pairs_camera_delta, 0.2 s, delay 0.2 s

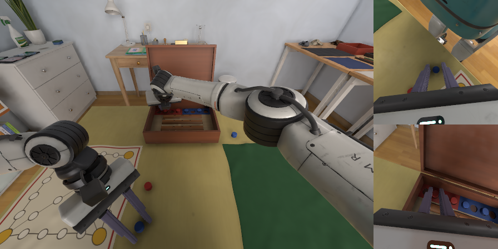R -106 -84 675, -14 15 98, 98 -15 16, 20. L -114 246 338, 35 83 43, -57 55 -61, 36. Base. Head 0 42. Camera 432, 0 -74 -67

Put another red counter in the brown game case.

R: position x=+0 y=+2 z=+3 rotation rx=+0.1 ry=+0.0 rz=+0.0 grip=-20 | L: position x=+0 y=+1 z=+0 rotation rx=+0.1 ry=-0.1 rz=-0.1 | base forward=+0 left=+0 turn_left=+0.0
